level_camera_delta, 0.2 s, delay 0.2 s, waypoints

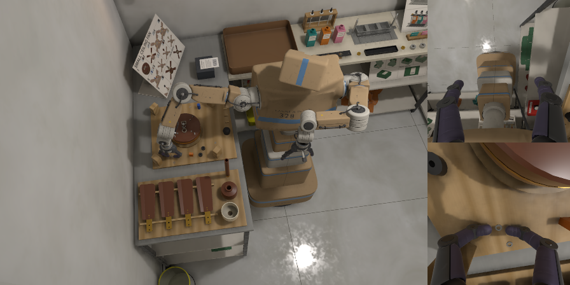R -349 1744 810, 0 100 0, 99 0 -15, 21, tips 0 -19 130, 0 18 130. L 316 1603 729, 0 100 0, -99 0 -11, 126, tips 0 75 146, 0 -74 147. Base. Camera 1754, -6 89 45, 100 7 0

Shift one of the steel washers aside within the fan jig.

R500500500500500500499t500500500i500499500 L500500500500500500500 B500500500
